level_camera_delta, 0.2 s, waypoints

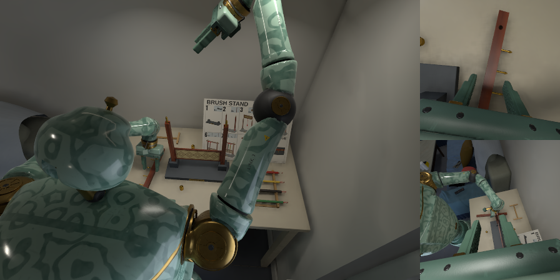R -26 274 601, -68 73 5, 6 -1 100, 36. L -261 848 583, -7 94 -34, -98 0 19, 50. Base. Camera 893, 1 74 67, 100 -2 0

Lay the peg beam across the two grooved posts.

R499500500499500500500 L500530498501500500500
